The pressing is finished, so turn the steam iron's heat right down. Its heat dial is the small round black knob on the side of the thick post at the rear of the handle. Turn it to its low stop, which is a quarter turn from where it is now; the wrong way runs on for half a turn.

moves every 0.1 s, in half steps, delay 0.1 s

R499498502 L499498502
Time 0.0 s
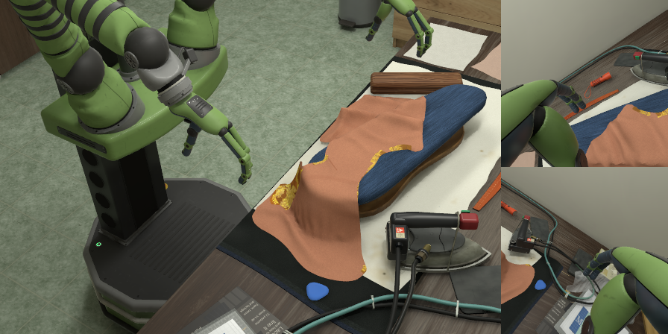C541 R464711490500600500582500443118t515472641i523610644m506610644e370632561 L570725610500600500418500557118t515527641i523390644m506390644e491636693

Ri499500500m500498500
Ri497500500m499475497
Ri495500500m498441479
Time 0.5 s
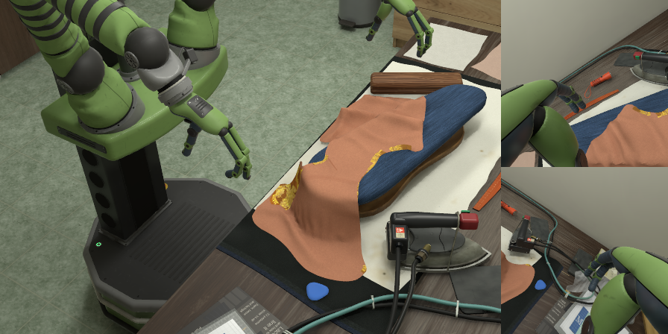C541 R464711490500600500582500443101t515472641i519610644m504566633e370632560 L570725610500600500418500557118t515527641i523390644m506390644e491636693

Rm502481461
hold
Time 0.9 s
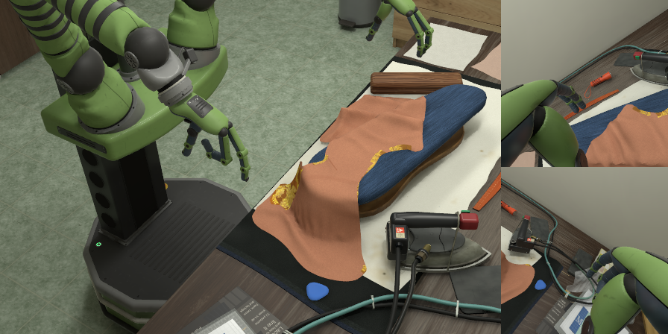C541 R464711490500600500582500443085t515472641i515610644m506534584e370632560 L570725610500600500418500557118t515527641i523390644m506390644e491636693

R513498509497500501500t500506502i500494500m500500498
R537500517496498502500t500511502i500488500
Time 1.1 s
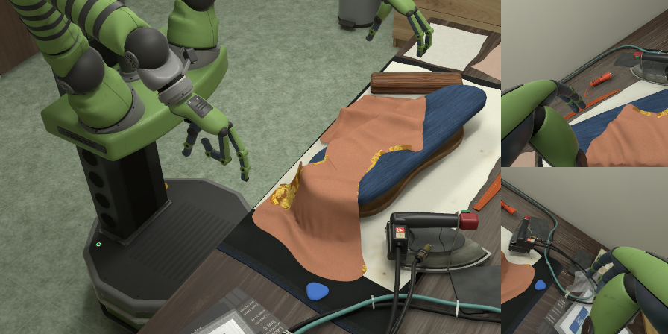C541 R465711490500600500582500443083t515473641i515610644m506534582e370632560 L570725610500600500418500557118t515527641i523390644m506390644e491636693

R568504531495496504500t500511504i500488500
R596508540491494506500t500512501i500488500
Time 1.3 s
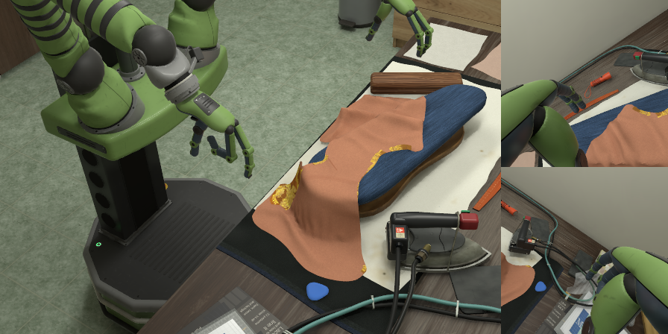C541 R469711491499600499582500443072t515481643i515601644m506534581e372632560 L570725610500600500418500557118t515527641i523390644m506390644e491636693

R610516548488492507500t500510500i500488500
R615520548488492507500t500506498i500488500
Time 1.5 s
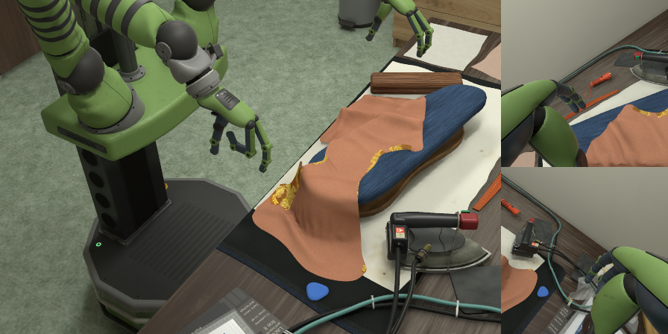C541 R478712495497600496584500445061t515488645i515594644m506534581e377633559 L570725610500600500418500557118t515527641i523390644m506390644e491636693

R612528549488492507500t500505499i500488500
R610534548488492507500t500506501i500495500
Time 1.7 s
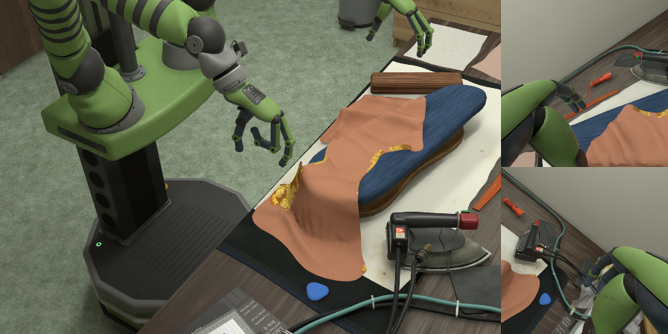C541 R489714499494600492585501447054t515491644i515586644m506534581e385634557 L570725610500600500418500557118t515527641i523390644m506390644e491636693

R610540548488492507500i500496500
R608544547488492507500t500508499
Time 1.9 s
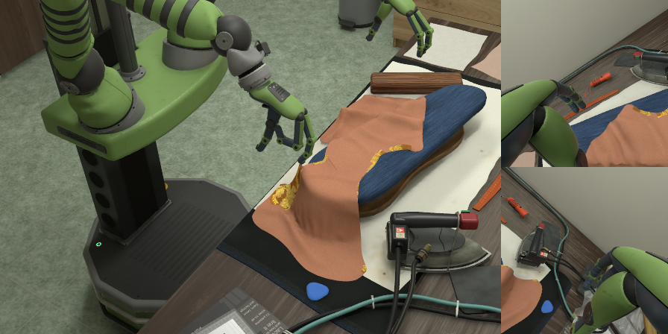C541 R500718503492599489586501450050t515493645i515582644m506534581e394635557 L570725610500600500418500557118t515527641i523390644m506390644e491636693

R607548546488492507500t500506500
R605554544488492504500t500501500i500494499m500500499
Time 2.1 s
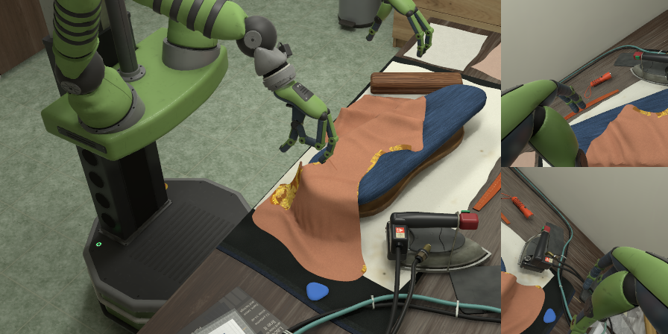C541 R510722507490598485588502452045t515498645i515581644m506534581e404638558 L570725610500600500418500557118t515527641i523390644m506390644e491636693

R602558545488492504500t500510503i501486498m500500496
R599562543488494507500t500501500i500501500m500499500
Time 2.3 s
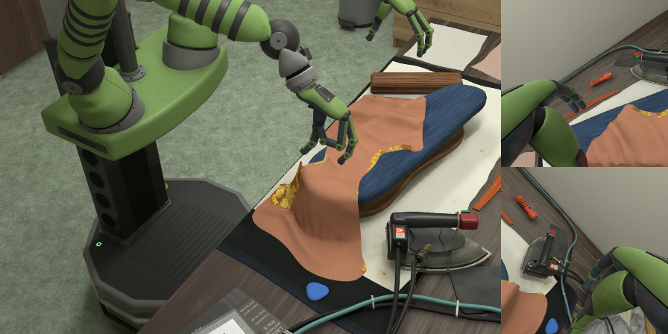C541 R520728511489598481589501454041t515499645i515578643m506534581e414641559 L570725610500600500418500557118t515527641i523390644m506390644e491636693

R597564542488494507500m500500501
R596568540488492507500
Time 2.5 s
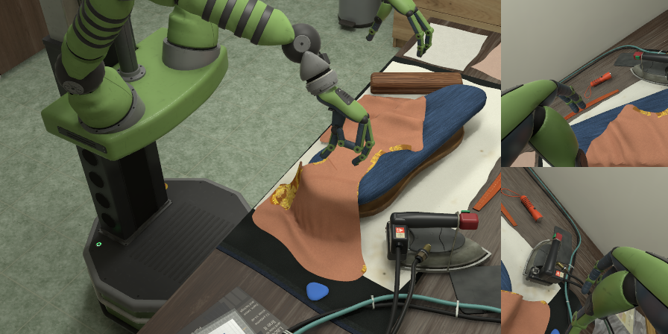C541 R532735516486596476590502456039t516501645i515578643m506534580e429648562 L570725610500600500418500557118t515527641i523390644m506390644e491636693

R593572541488492507500m500500501
R590576539487492505500
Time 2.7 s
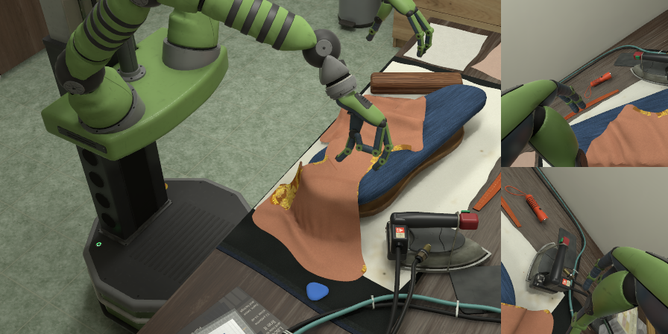C541 R541742520484595472591503458041t516501645i515580644m506534580e438655565 L570725610500600500418500557118t515527641i523390644m506390644e491636693

R584576537488492504500
R572570532491492503500
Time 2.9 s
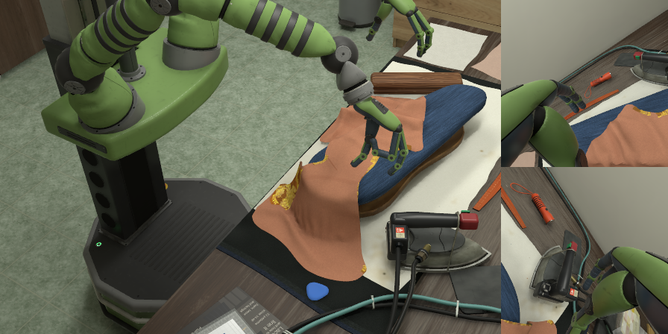C541 R548748522483594469592503460041t516501645i515580644m506534580e443658567 L570725610500600500418500557118t515527641i523390644m506390644e491636693

R560560526492494504500
R545550519493496503500
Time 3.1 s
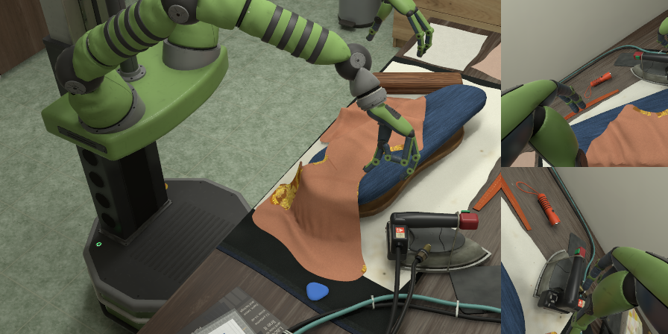C541 R554754525482592466592504462041t516501645i515580644m506534580e450666569 L570725610500600500418500557118t515527641i523390644m506390644e491636693

R530532513
R513514506497498501500
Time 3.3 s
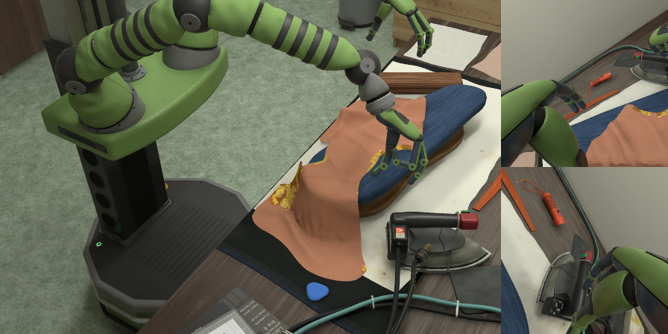C541 R559759527481592464593504463041t516501645i515580644m506534580e455672571 L570725610500600500418500557118t515527641i523390644m506390644e491636693

hold
hold
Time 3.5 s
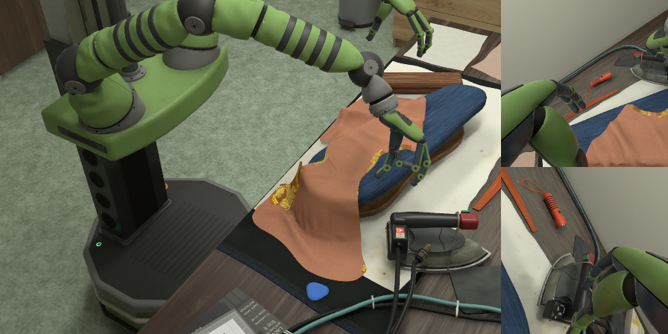C541 R560760527481591463593504463041t516501645i515580644m506534580e457674572 L570725610500600500418500557118t515527641i523390644m506390644e491636693

hold
hold
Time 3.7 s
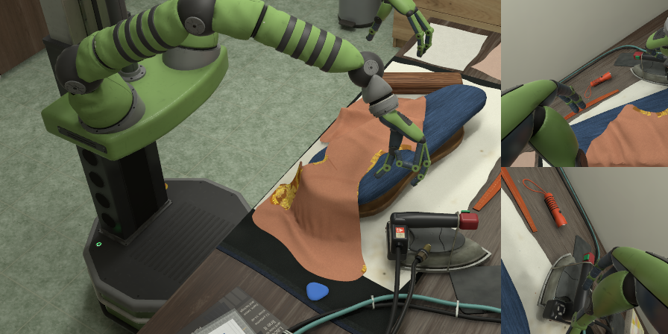C541 R560760527481591463593504464041t516501645i515580644m506534580e457674572 L570725610500600500418500557118t515527641i523390644m506390644e491636693

hold
R496496499
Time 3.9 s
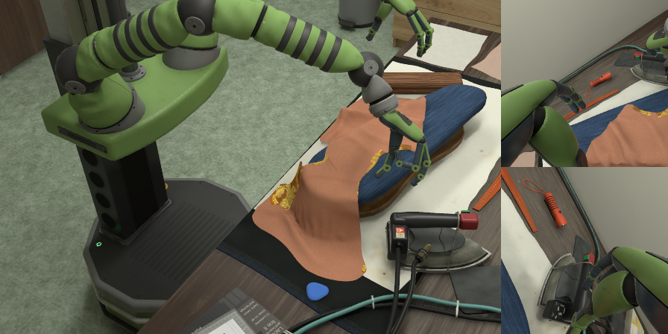C541 R560760527481591463593504464041t516501645i515580644m506534580e457674572 L570725610500600500418500557118t515527641i523390644m506390644e491636693

hold
hold
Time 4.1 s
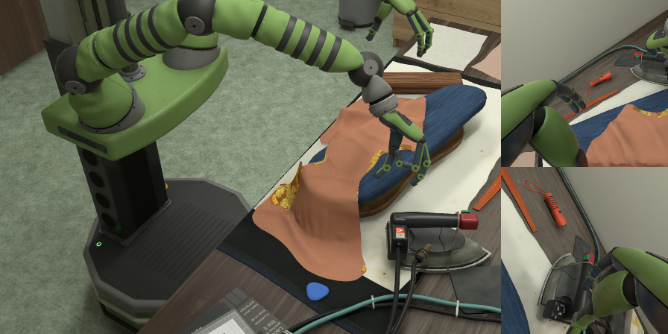C541 R560760527481591463593504464041t516501645i515580644m506534580e457674572 L570725610500600500418500557118t515527641i523390644m506390644e491636693

hold
R503520495498502499500t499503500i500497500
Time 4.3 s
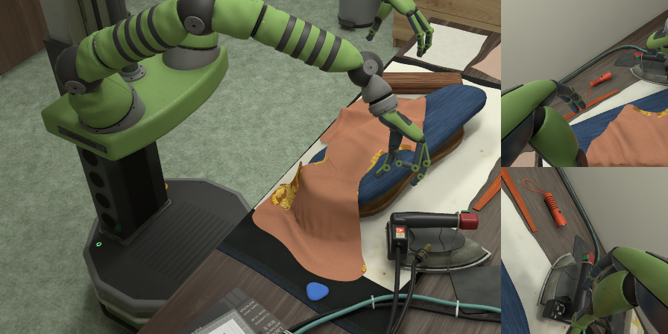C541 R560760527481591463593504464041t516501645i515580644m506534580e457674572 L570725610500600500418500557118t515527641i523390644m506390644e491636693

R509544490497502501500t499509501i500491500
R512558486496504502500t499512501i500488500
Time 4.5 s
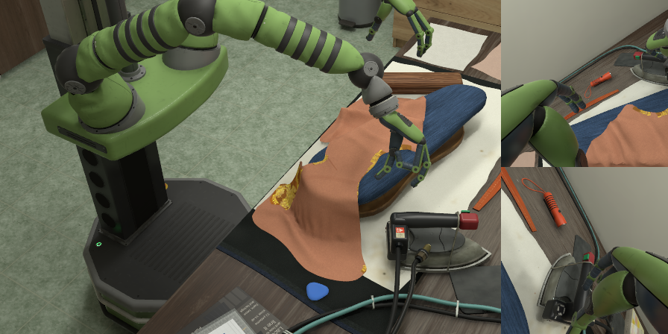C541 R560762526481591463593504463039t515502645i515579644m506534580e457675572 L570725610500600500418500557118t515527641i523390644m506390644e491636693

R510552482494504501500t500512501i500488500
R504546483494504501500t499504501i500497500m500499499
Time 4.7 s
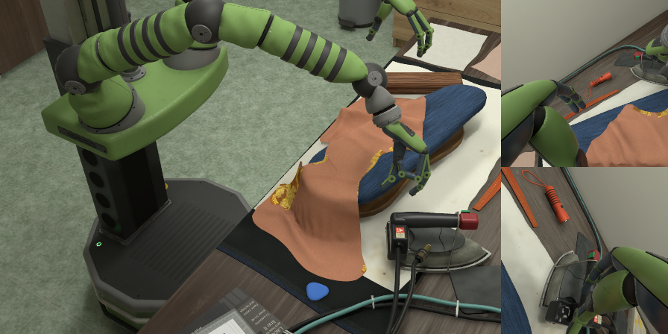C541 R562768525480590462592505462028t516509646i515571644m506535580e460680572 L570725610500600500418500557118t515527641i523390644m506390644e491636693

R501540484494504501500t499501500i500499500m500499500
R497536486t499501500i500499500
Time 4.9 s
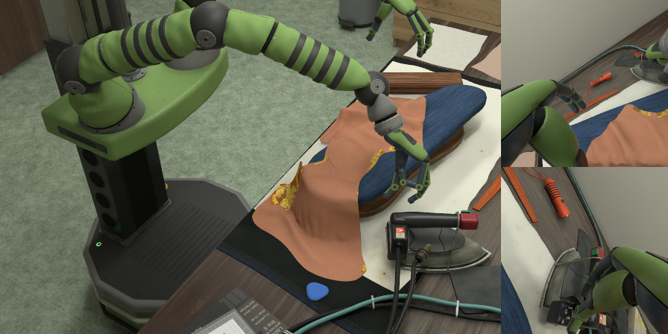C541 R562772523479590461592504460024t516512647i515568644m506535580e462684573 L570725610500600500418500557118t515527641i523390644m506390644e491636693

R496532485494502501500t499505500i500495499m501499499
R495528487494504501500t499501500i500498500m501499501
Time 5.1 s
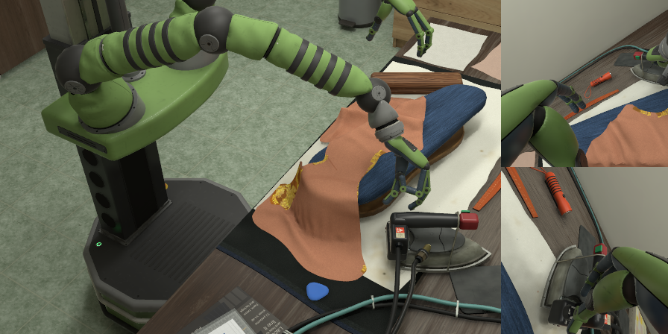C541 R562777521478589460591504459023t516512646i515566644m506535580e464688573 L570725610500600500418500557118t515527641i523390644m506390644e491636693

R495524489
R494522491497502501500t499503501i500498500m500499498
